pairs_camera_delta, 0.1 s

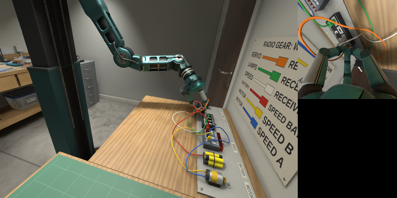R 254 37 632, 43 88 20, -16 -14 98, 2, tips 0 -13 152, -1 0 146, -12 7 152. Base. Camera 353, 5 -91 -42

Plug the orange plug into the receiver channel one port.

position x=+4 y=+3 z=+0 rotation rx=+0.1 ry=+0.4 rz=-0.4 grip=-2 thumb thumb_x=+0 thumb_y=+13 thumb_z=-6 index index_x=-4 index_y=-2 index_z=-3 middle middle_x=+16 middle_y=-9 middle_z=-9 | base forward=+0 left=+0 turn_left=+0.0
